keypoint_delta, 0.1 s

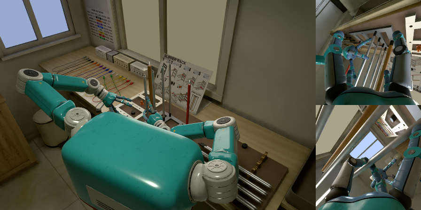R -85 769 957, -49 0 87, -87 0 -49, 3, tips 0 -8 122, 98 0 107, 0 8 122, -99 0 106. L -211 755 956, 74 66 -14, -56 72 41, 126, tips 0 73 123, 73 0 123, 0 -73 123, -73 0 123. Base. Camera 946, -2 61 80, 100 3 0

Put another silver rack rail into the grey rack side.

R500511500496503499504502503t500519486i496500503m500472477r503500503 L500500501500501500500500500t500500500i499500500m500500500r501500500 B500500500
